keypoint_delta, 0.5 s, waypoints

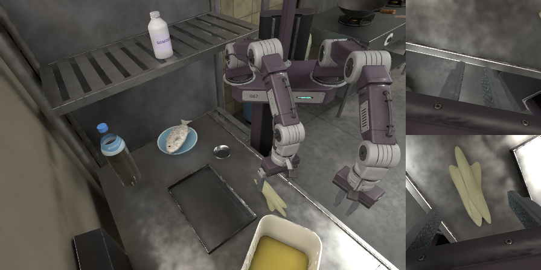R 183 723 475, -4 100 4, -95 -3 -31, 106. L 377 718 363, 0 100 0, -54 0 84, 28. Camera 834, -8 69 72, 99 11 0

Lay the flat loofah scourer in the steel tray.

R499520501476500492525501508 L499500500
